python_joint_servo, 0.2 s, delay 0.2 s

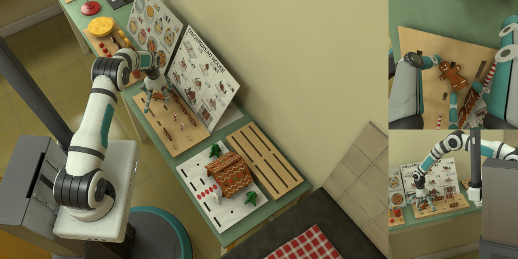R joints -84 71 66 0 43 87, 124 652 37, 0 0 -100, 100 -6 0, 89, tips 0 -53 146, 113 -37 129, 31 43 146, -31 43 146, -113 -36 129. Torso joints 865. Base. Camera 463 -302 1370, -9 50 -86, 99 9 -6
arm.servo_j([-1.471, 1.242, 1.149, 0.003, 0.744, 1.527])
arm.gripper.move(0.089)
arm.move_thumb(0.000, -0.053, 0.146)
arm.move_index(0.113, -0.037, 0.129)
arm.move_middle(0.031, 0.043, 0.146)
arm.move_ring(-0.031, 0.043, 0.146)
arm.move_little(-0.113, -0.036, 0.129)
torso.move(0.865)
base.move(0.000, 0.000, 0.000)

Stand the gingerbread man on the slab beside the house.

arm.servo_j([-1.472, 1.251, 1.145, 0.004, 0.738, 1.527])
arm.gripper.move(0.087)
arm.move_thumb(0.000, -0.051, 0.146)
arm.move_index(0.112, -0.036, 0.130)
arm.move_middle(0.031, 0.042, 0.146)
arm.move_ring(-0.030, 0.041, 0.146)
